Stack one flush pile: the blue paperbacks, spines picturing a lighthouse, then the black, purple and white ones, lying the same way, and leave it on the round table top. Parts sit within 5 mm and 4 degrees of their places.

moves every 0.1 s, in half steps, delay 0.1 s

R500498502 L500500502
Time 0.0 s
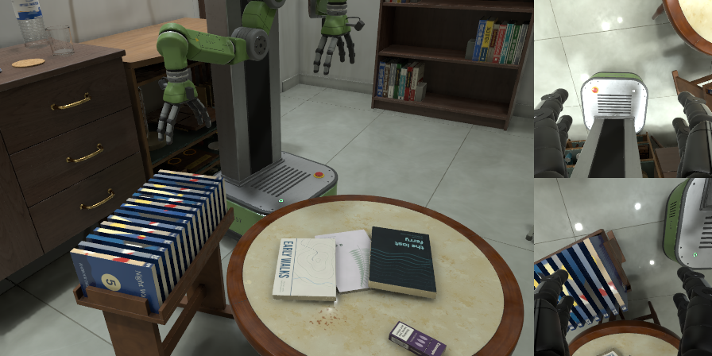C529 R443621549500600500566500575126t518426647i518574647m482574647r482426647e491574606 L557589593500600500434500425126t518574647i518426647m482426647r482574647e555554664

Lt500502499i500498499m500498499r500502499
Lt500510495i500490495m500490495r500510495
Lt500519488i500480489m500480489r500520489
Lt500523483i500476484m500476484r500524484
Lt500518485i500480486m500480486r500520486
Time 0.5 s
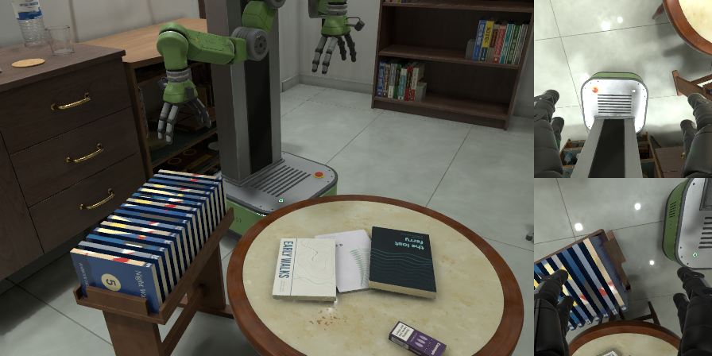C529 R443621549500600500566500575126t518426647i518574647m482574647r482426647e491574606 L557589593500600500434500425126t518592636i518409638m482409638r482591638e555554664

hold
Li500495496m500495496r500505496
hold
hold
B501500497
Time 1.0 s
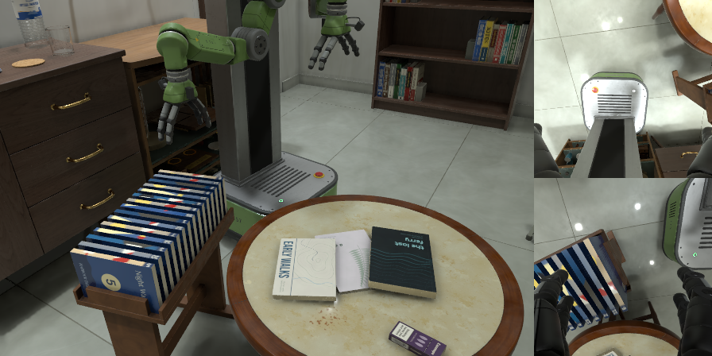C529 R443621549500600500566500575126t518426647i518574647m482574647r482426647e491574606 L557589593500600500434500425126t518601627i518398629m482398629r482602629e555554665

B504499491
R500500500 B508499481
B512498472
B516497463
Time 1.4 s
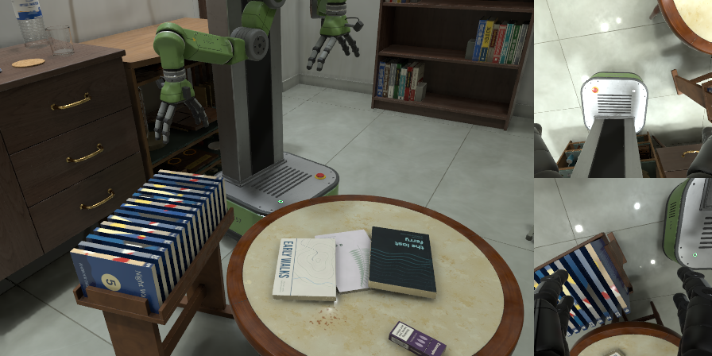C529 R440621550500600500569500572126t518426647i518574647m482574647r482426647e491574605 L556589589500600500431500428126t518601627i518398629m482398629r482602629e557554662

B519496455
B522496447
B524495440
B527494433
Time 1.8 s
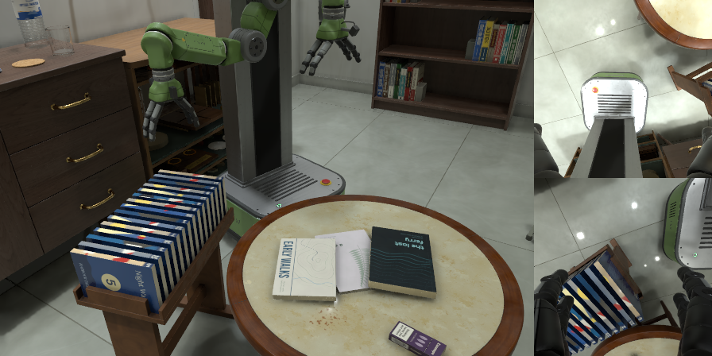C529 R429621554500600500581500559126t518426647i518574647m482574647r482426647e489574600 L550589573500600500420500441126t518601627i518398629m482398629r482602629e564554644

B529494429
B531493425
B532493423
B533493420
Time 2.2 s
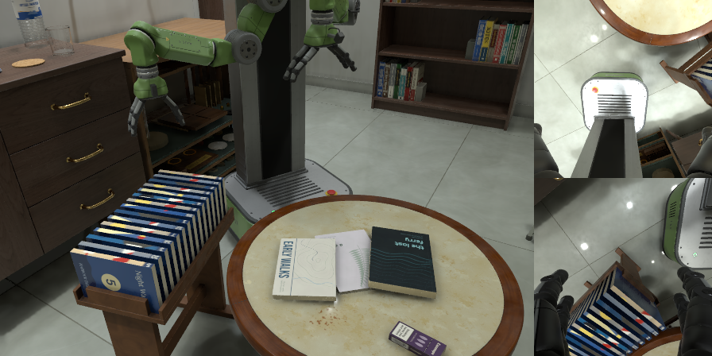C529 R416621563500600500592500540126t518426647i518574647m482574647r482426647e484574594 L539589554500600500408500460126t518601627i518398629m482398629r482602629e567554620

B533492420
B533492420
B532493422
B531493425
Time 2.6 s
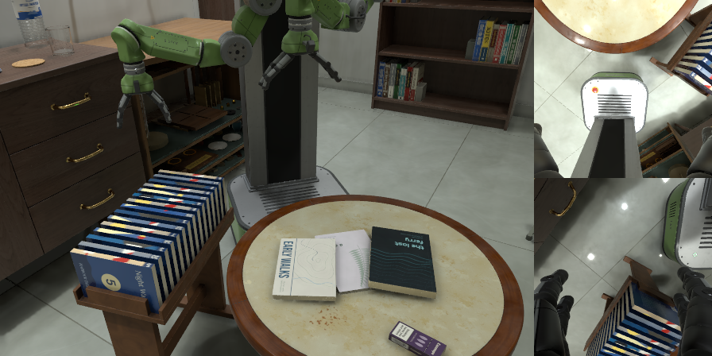C529 R406621573500600500598500519126t518426647i518574647m482574647r482426647e480574590 L524589539500600500402500481126t518601627i518398629m482398629r482602629e566554600

L500498502 B529493429
B527494434
B525495439
B522496446
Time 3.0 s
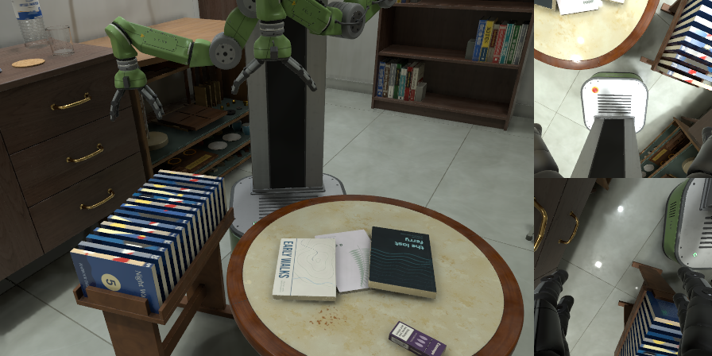C529 R398621586500600500600500498126t518426647i518574647m482574647r482426647e474574587 L506589527500600500400500502126t518601627i518398629m482398629r482602629e560554578

B519496454
B515497462
B512498471
B508499480
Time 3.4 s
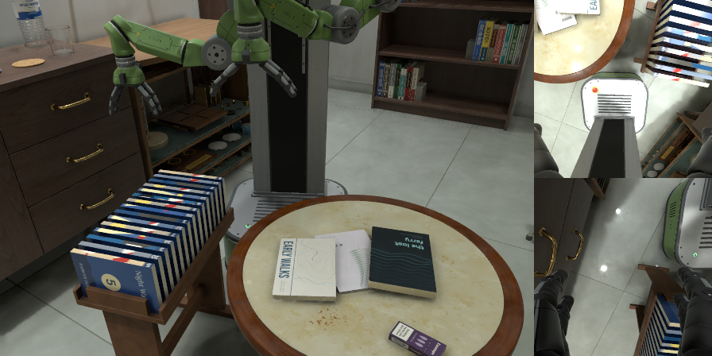C529 R394621595500600500599500484126t518426647i518574647m482574647r482426647e469574585 L493589522500600500401500516126t518601627i518398629m482398629r482602629e553554562

B504499490
hold
hold
hold
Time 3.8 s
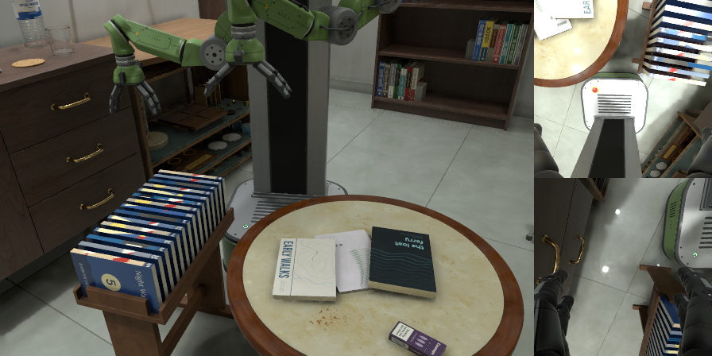C529 R394621597500600500598500482126t518426647i518574647m482574647r482426647e468574585 L491589522500600500402500518126t518601627i518398629m482398629r482602629e552554560

hold
hold
R502496485500498500500t500505500i500495500m500495500r500505500 L525510483500488500500t500494505i500506504m500506504r500494504
R503492470500494500500t500511500i500489500m500489500r500511500 L551520466500474500500t500489510i500512508m500512508r500488508
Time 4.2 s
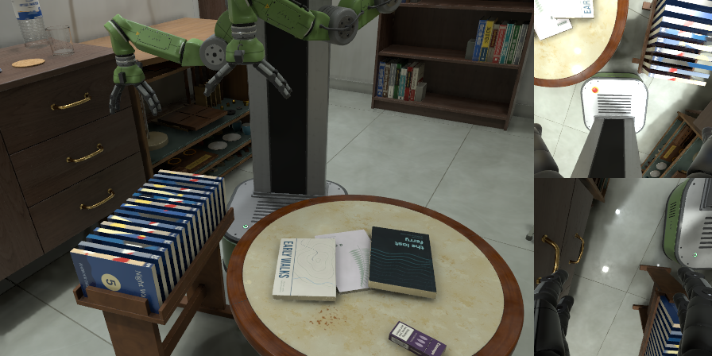C529 R394621596500600500598500482126t518426647i518574647m482574647r482426647e468574585 L492589521500600500401500517126t518601627i518398629m482398629r482602629e552554560

R502488460500492500500t500511500i500489500m500489500r500511500 L564524459500460500500t500489509i500513508m500513508r500487508
R502486452500492500500t500510499i500489499m500489499r500511499 L565526456500450500500i500511507m500511507r500489507
R502484444498490500500t500507500i500489500m500489500r500511500 L563528455498444500500t500493505i500507505m500507505r500493505e518520508
R501484440498486500500t500505500i500489500m500489500r500511500 L561526457498442499500t500488506i500510504m500510504r500490504e517510508
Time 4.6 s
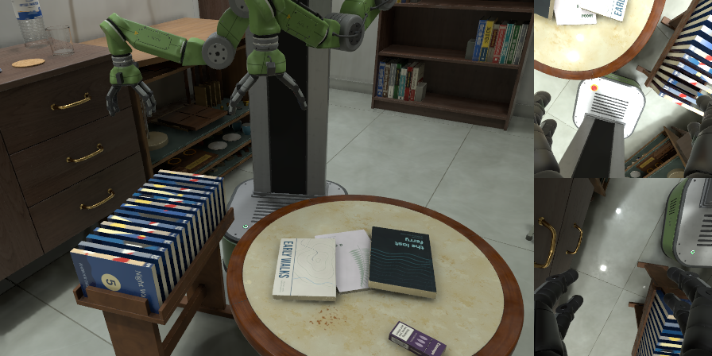C529 R394618585500600500599500489100t518441647i518558647m482558647r482442647e469573585 L507596511499600500402499479126t518589637i518413639m482413639r482587638e558560562

R502484435500484500500t500505500i500488500m500488500r500512500 L560524460500442498500t500499501i500502502m500502502r500498502e514506507
R502484434500484500500t500506500i500489500m500489500r500511500 L557524463500442498500t500497501i500507503m500507503r500493503e510508506
R502482434498484500500t500508500i500489500m500489500r500511500 L553522464500442498500t500489504i500521508m500521508r500479508e507510502
R502482434498484500500t500508500i500488500m500488500r500512500 L553522464498442499500t500501500i500498499m500498499r500502499e506508500
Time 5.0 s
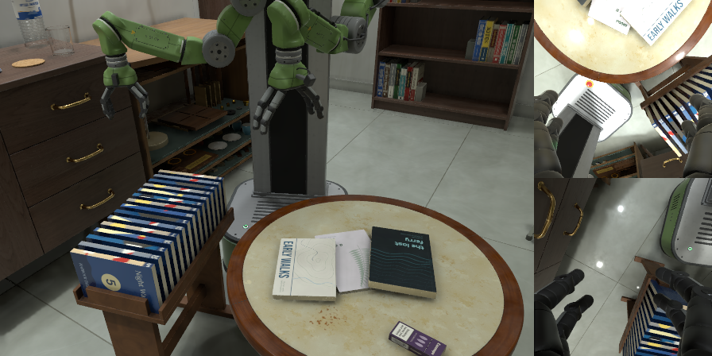C529 R395615572500600501600500500083t518447647i518546647m482546647r482454647e468572586 L518601503500600500418500443126t518583640i518419642m482419642r482581642e560561563

R502482434498482500500t500509500i500488500m500488500r500512500 L553520464498442499500e504508501
R502482435498482499500t500509500i500488500m500488500r500512500 L551520466500442500500t500508497e503512495
R502482435498482499500t500509500i500488500m500488500r500512500 L549520467500442500500e500516492
R503484433498480500500t500510500i500488500m500488500r500512500 L549520467498442499500
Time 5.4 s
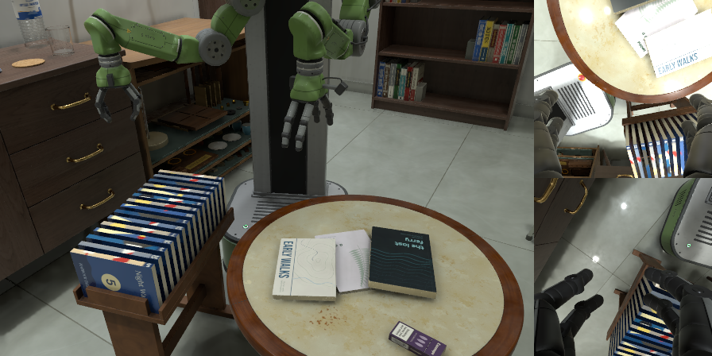C529 R395611558500600501599500513058t518458647i518532647m482532647r482468647e464570585 L529605495499600501451500413126t518585640i518416641m482416641r482584641e561563562

R502482434498480500500t500512500i500487500m500487500r500513500 L549520467498442499500
R502482434498482500500t500512500i500489500m500489500r500511500e477482483 L549520467500442498500
R502482434498482500500t500512500i500494500m500494500r500506500e476478479 L549520467500442498500
R502482435498482500500t500513500i500496500m500496500r500504500 L549520467498442499500
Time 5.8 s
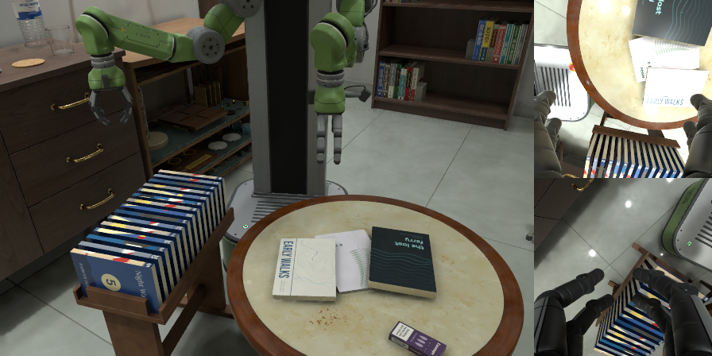C529 R395608542500600501596500528030t518472647i518518647m482518647r482482647e459568581 L540610487500600500494500400126t518585640i518415640m482415640r482585640e561567559

R502482435498480500500t500503499i500494498m500494498r500506498 L552520468498442500500
R502482435498480500500t500512495i500479491m500479491r500521491 L551520466500442500500
R502480434498482500500t500504500i500499500m500499500r500501500e476480469 L551520466500442498500
R502480434498484500500t500510497i500490496m500490496r500510496e475474467 L553520466498442499500
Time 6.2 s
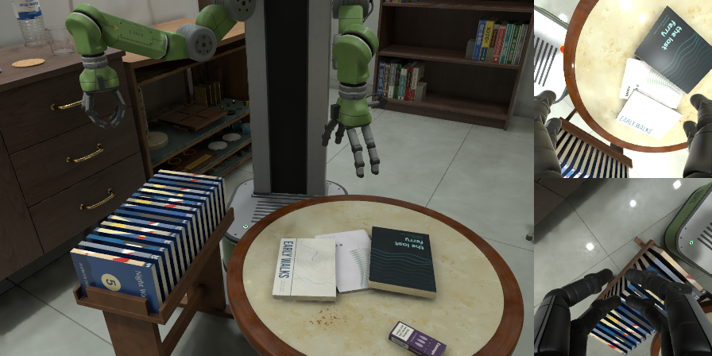C529 R396604528500600501591500541006t518484644i518506643m482507643r482493643e453565575 L551615480500600501538501408126t518585640i518415640m482415640r482585640e561571554

R502482435500484500500t500496502i500511504m500509503r500491503e476480463 L555522463498442499500e503510487
R504482435498484500500t500499501i500503501m500502501r500498501 L555524463500442500500
R502482435498484500500t500497502i500509503m500508503r500492503 L558526460500442500500
R503484437498486500500t500500501 L560528460498442499500
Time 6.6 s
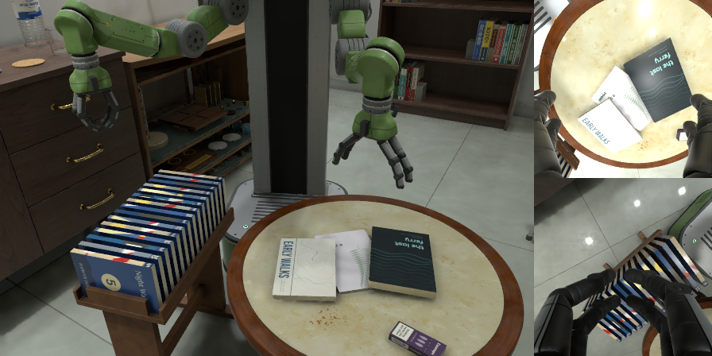C529 R396601513500600501585500552011t518484646i518511645m482511645r482489645e448560567 L563620472500600501575501433126t518585640i518415640m482415640r482585640e563573548

R502484444498488500500 L560534460498442499500
R502484452498490500500 L558542460498446499500
R502486460498492500500 L548548469498462499500
R500488467498494500500 L532546479498478499500
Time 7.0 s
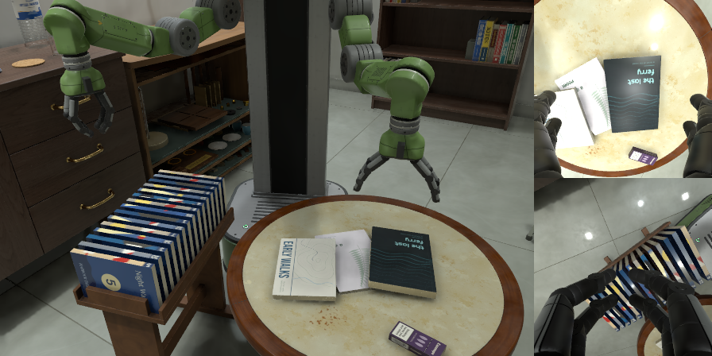C529 R396598501500600501580500560014t518484646i518515646m482515647r482485647e444557558 L576629462500600501595500469126t518585640i518415640m482415640r482585640e566575539

R499494482e495494487 L516528492498490500500e504514491
Re497498495 L504508499e502508500
R501498504
hold
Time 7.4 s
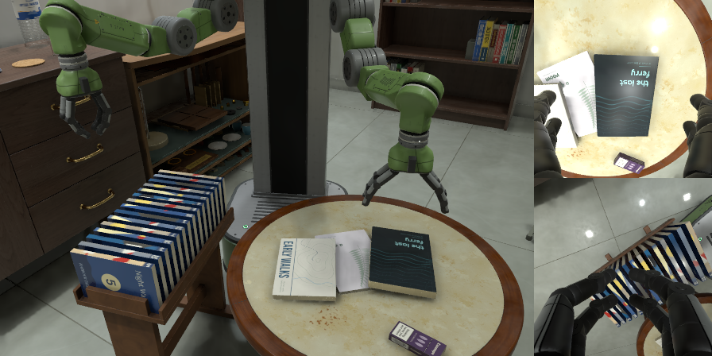C529 R396597497500600500579500561014t518484646i518515646m482515647r482485647e442555555 L579634460500600500597500476126t518585640i518415640m482415640r482585640e568577537

hold
hold
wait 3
R500502502 L500504502
R500514502e500514498 L500514502e500518498
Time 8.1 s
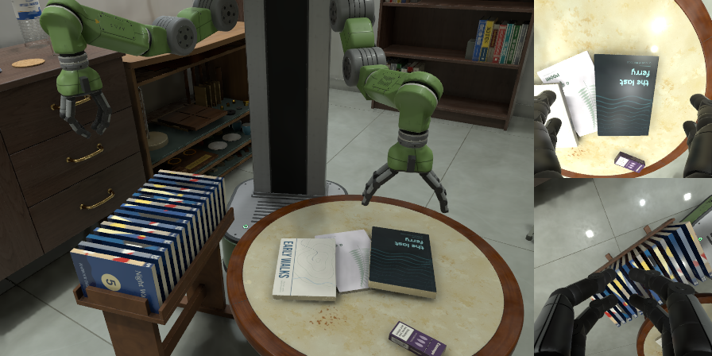C529 R396597497500600500579500561014t518484646i518515646m482515647r482485647e442555555 L579634461500600500597500476126t518585640i518415640m482415640r482585640e568577537

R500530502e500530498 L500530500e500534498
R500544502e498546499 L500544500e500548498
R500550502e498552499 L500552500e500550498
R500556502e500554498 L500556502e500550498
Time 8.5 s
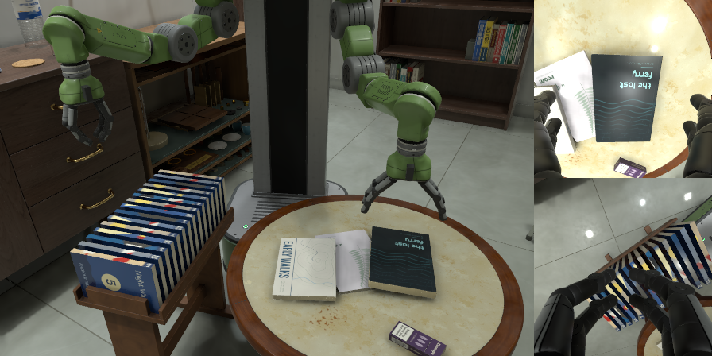C529 R396603497500600500579500561014t518484646i518515646m482515647r482485647e442562556 L579641461500600500597500476126t518585640i518415640m482415640r482585640e568583537

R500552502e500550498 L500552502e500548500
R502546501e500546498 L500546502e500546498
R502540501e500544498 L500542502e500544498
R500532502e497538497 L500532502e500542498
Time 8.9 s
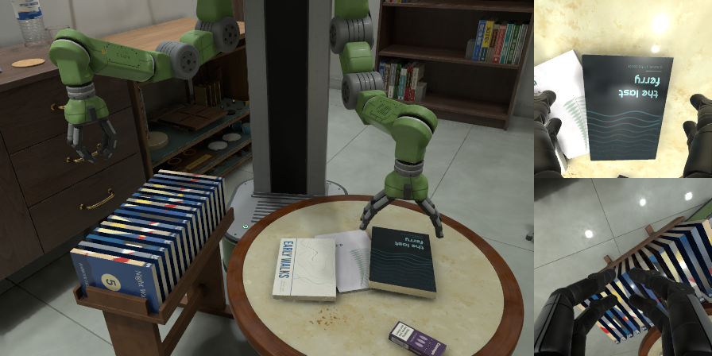C529 R396616497500600500579500561014t518484646i518515646m482515647r482485647e443575556 L579654461500600500597500476126t518585640i518415640m482415640r482585640e568596537

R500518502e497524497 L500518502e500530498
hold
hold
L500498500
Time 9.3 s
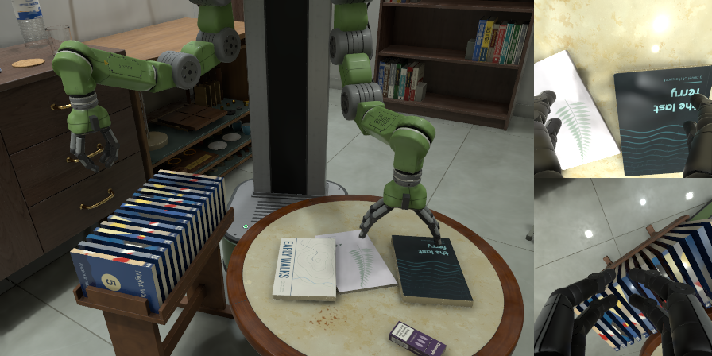C529 R396620497500600500579500561014t518484646i518515646m482515647r482485647e442578556 L579657461500600500597500476126t518585640i518415640m482415640r482585640e568600537

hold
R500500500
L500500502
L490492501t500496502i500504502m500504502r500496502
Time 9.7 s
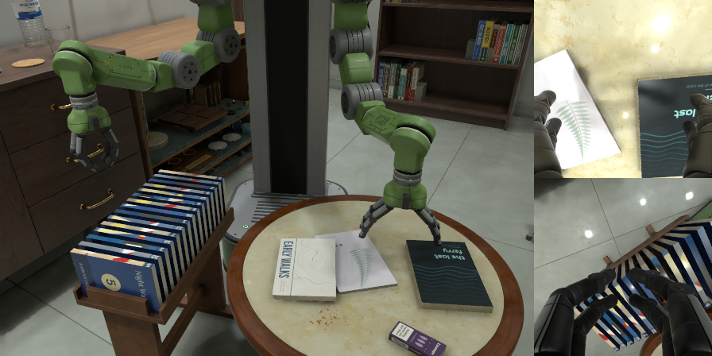C529 R396620497500600500579500561014t518484646i518515646m482515647r482485647e442579556 L579657461500600500597500476126t518585640i518415640m482415640r482585640e568600537

L471480499t500492504i500510505m500510505r500490505
L446474497500498500500t500497502i500504502m500504502r500496502
L423480497500496500500t500501500i500499500m500499500r500501500
L404488496500496500500i500496498m500496498r500504498
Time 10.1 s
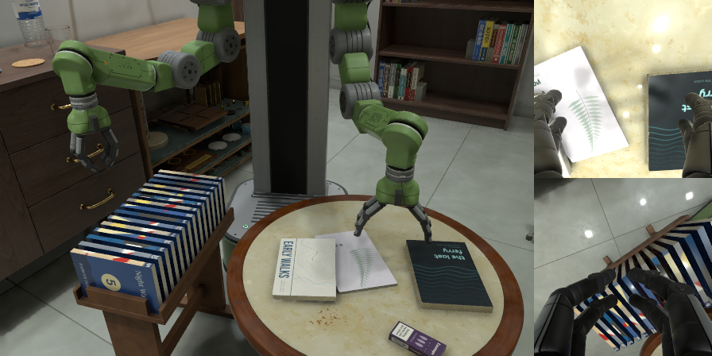C529 R396620497500600500579500561014t518484646i518515646m482515647r482485647e442579555 L570653460500600500597500477126t518580643i518421643m482421643r482579643e564600537

L395494494500494500500t500502499
L393498494500494500500
L394502496500494502500
L393504494500494502500
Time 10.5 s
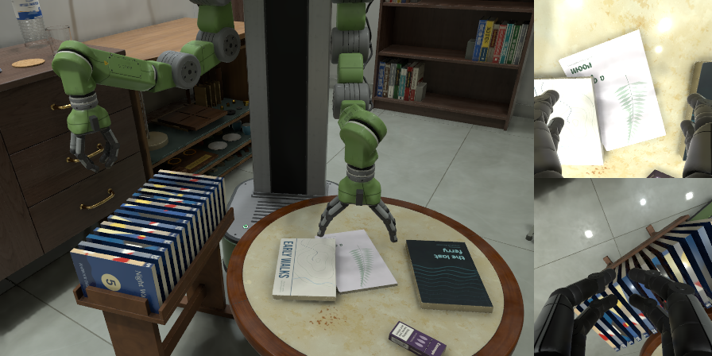C529 R396620497500600500579500561014t518484646i518515646m482515647r482485647e442579555 L550652459502600500598499480126t518583642i518418641m482418641r482582641e559599535

L398508495500494502500
L416516495499496502500
L439526497499498502500
L465524499
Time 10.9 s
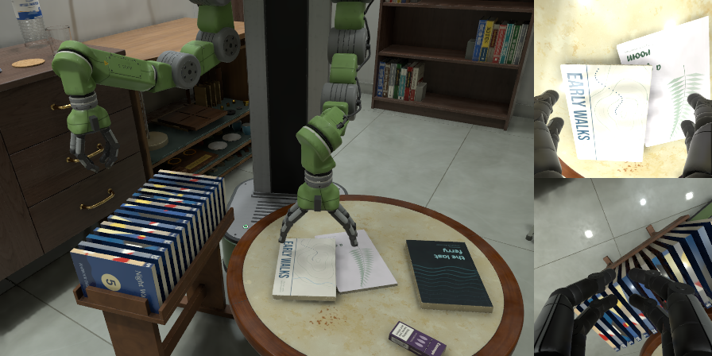C529 R396620497500600500579500561014t518484646i518515646m482515647r482485647e442579556 L527656457501600500599499485126t518583642i518417641m482417641r482583641e550598530

L485512500
hold
L502498501
hold
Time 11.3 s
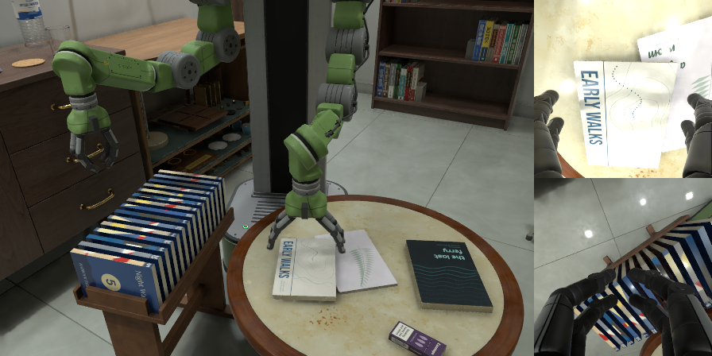C529 R396620497500600500579500561014t518484646i518515646m482515647r482485647e442579556 L523658457501600500599499485126t518583642i518417641m482417641r482583641e549598529

L502506501500498500500
L502520501501498496500
L502528501500500494500
L503526503499500494500
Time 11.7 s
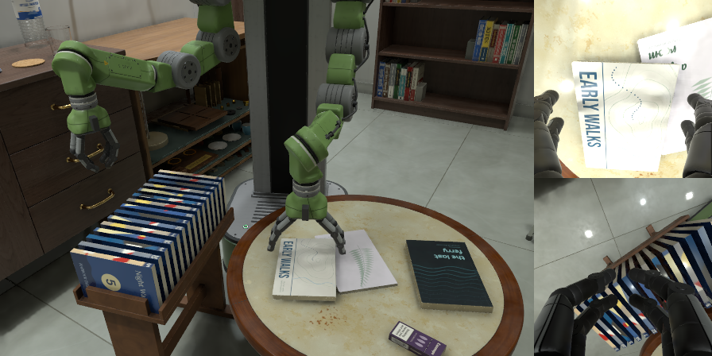C529 R396620497500600500579500561014t518484646i518515646m482515647r482485647e442579556 L523660457502600501599498486126t518583642i518417641m482417641r482583641e549598529

L501520504
L501514504
L502506501t500493504i500505503m500505503r500495503
L502502500500500500500i500510505m500510505r500490505
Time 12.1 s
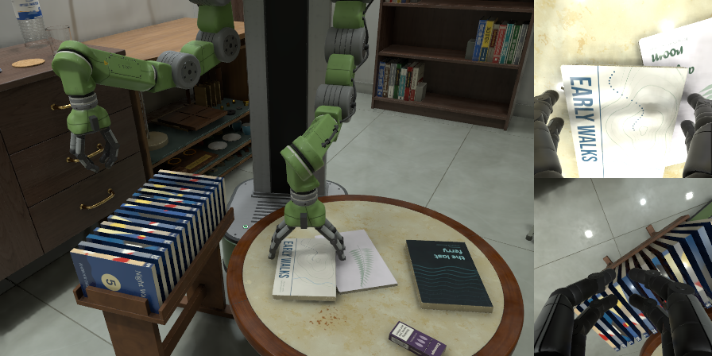C529 R396620497500600500579500561014t518484646i518515646m482515647r482485647e442579556 L524665458505600500599495486126t518583642i518417641m482417641r482583641e548598529

Li500511505m500511505r500489505
Lt500497501i500503502m500503502r500497502
L500498502i500501502m500497499r500498502
Lt500499501i500501501
Lt500500499i500511503m500510503r500490503
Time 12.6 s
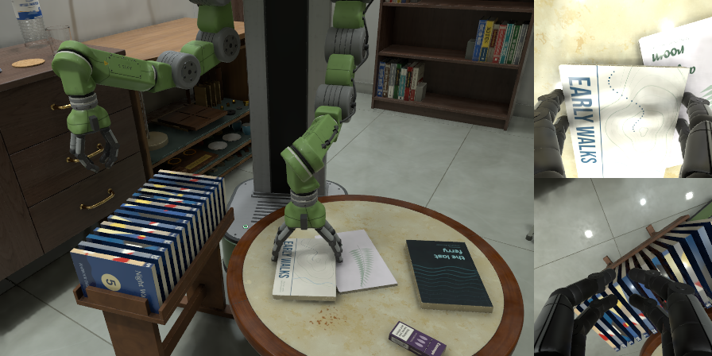C529 R396620497500600500579500561014t518484646i518515646m482515647r482485647e442579556 L524665457505600500599495486126t518576645i518424646m482423645r482576646e548598529

Lt500496501i500517504m500518505r500484504
Lt500491502i500522505m500522506r500479505
Li500519505m500518505r500478506
L495500503500496500500t500491503i500517505r500479506
L483500506500490500500m500516505
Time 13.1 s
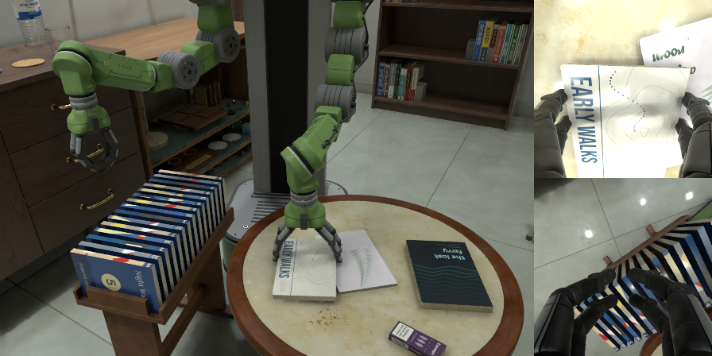C529 R396620497500600500579500561014t518484646i518515646m482515647r482485647e442579556 L524665457505600500599495486126t518575645i518428646m482428646r482575646e548598529

L471498509500484500500
L462500512500478500500
L454500514500472500500
L448498515500464500500
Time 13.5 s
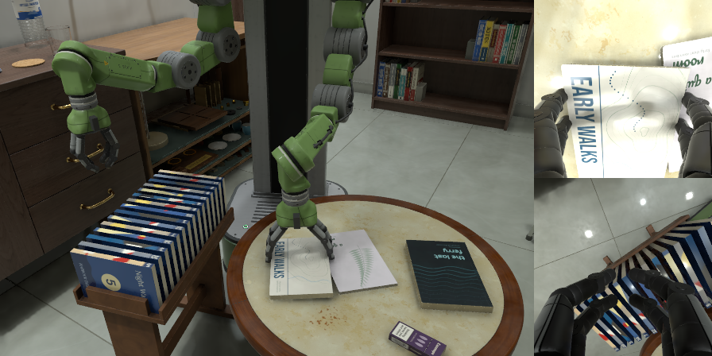C529 R396620497500600500579500561014t518484646i518515646m482515647r482485647e442579556 L518666459505600501600495498126t518575645i518428647m482428646r482575646e546598529

L444496516500460500500
L440496517500456500500
L440498515500454500500
L440498517500452502500
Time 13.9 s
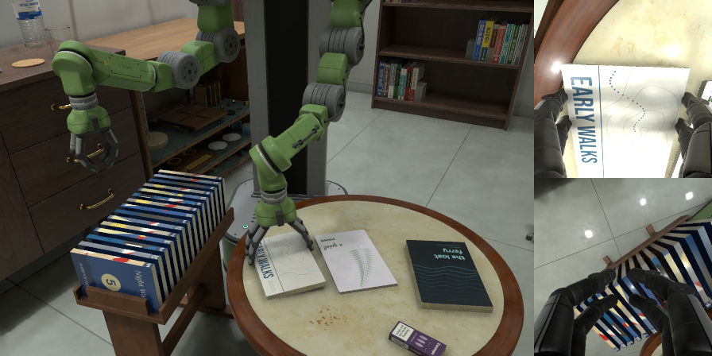C529 R396620497500600500579500561014t518484646i518515646m482515647r482485647e442579556 L505666462505600502596495528126t518575645i518428647m482427646r482575646e540596528

L442498517499454502500t500490503
L443500519497458503500
L446500516495462505500
L452500514497468505500
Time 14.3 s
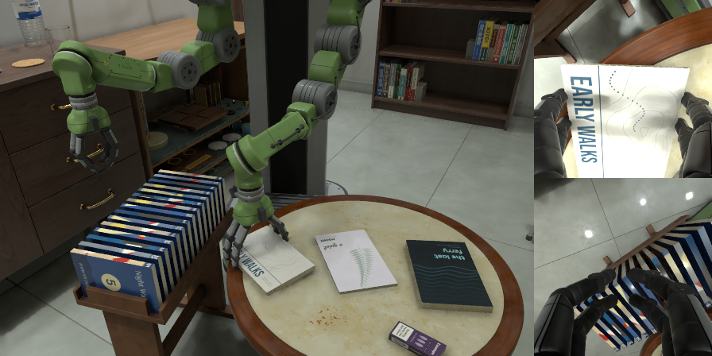C529 R396620497500600500579500561014t518484646i518515646m482515647r482485647e442579556 L492666466503600503581496559126t518575645i518427647m482427646r482575646e534594527

L462500512497476503500
L468500510497482503500
L479498507497490503500t500495502i500509503m500508503r500489504
L493498504499496502500t500499500i500500501m500500501r500500501
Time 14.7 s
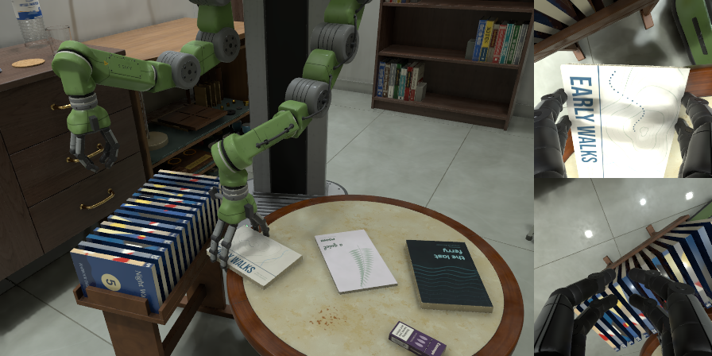C529 R396620497500600500579500561014t518484646i518515646m482515647r482485647e442579556 L482666468501600500567499574126t518575645i518427647m482427646r482574646e531593528

Lt500501500i500499500m500499500r500501500
L502498501500500500500t500502500i500499500m500499500r500502500
Lt500503499i500499499m500499499r500502498
Lt500503499i500498499m500498499r500502499
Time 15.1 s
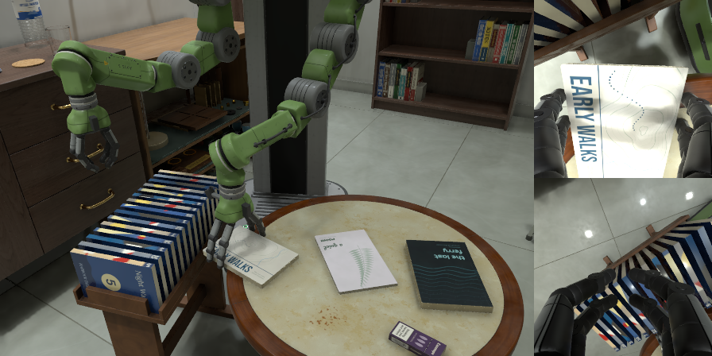C529 R396620497500600500579500561014t518484646i518515646m482515647r482485647e442579556 L481666469500600500566500575126t518576645i518425646m482425646r482576646e530593528

Lt500507496i500492495m500492495r500507495
Lr500506496
Lt500504498m500495497
hold
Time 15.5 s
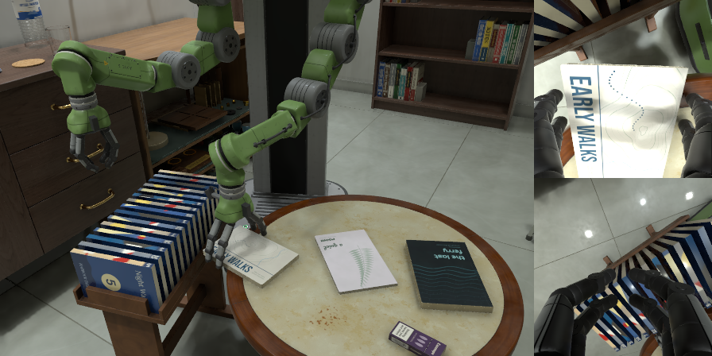C529 R396620497500600500579500561014t518484646i518515646m482515647r482485647e442579556 L481666469500600500566500575126t518583642i518419643m482419643r482581642e530593528

Lt500499500
hold
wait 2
L502488501
L500472502
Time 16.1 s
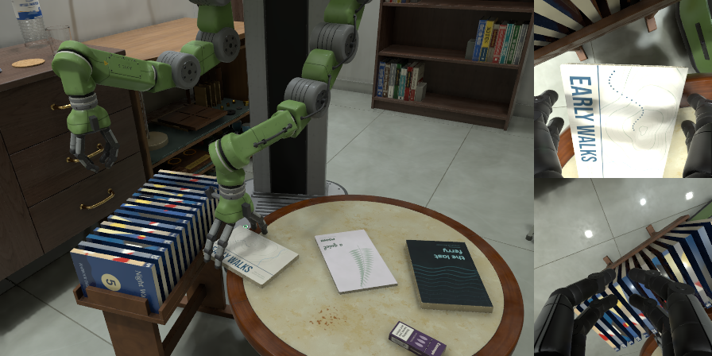C529 R396620497500600500579500561014t518484646i518515646m482515647r482485647e442579556 L481666469500600500566500575126t518583641i518417641m482417642r482583641e530593528

L510460499t500499501i500503501m500503501r500498501
L525456500500502500500t500495503i500508504m500509504r500493504
L551462499500510500500t500499501i500502501m500502501r500499501
L578472499500520500500i500499500m500498499
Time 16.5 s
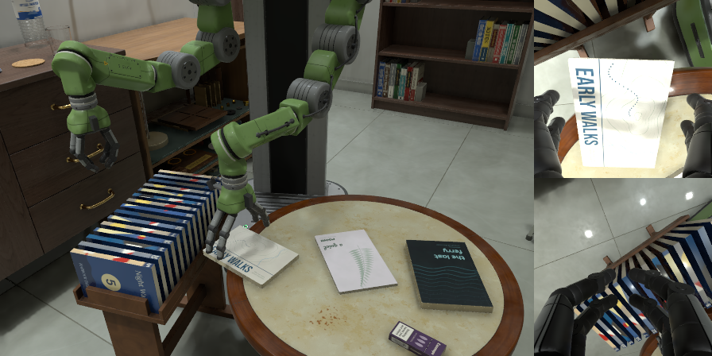C529 R396620497500600500579500561014t518484646i518515646m482515647r482485647e442579556 L484659469500600499566501575126t518581642i518419642m482420643r482581642e532594529

L598482497502526500500
R502498501500500500500 L609490497501532498500t500501499
L611496498501538498500
R500498502 L611500498501540498500
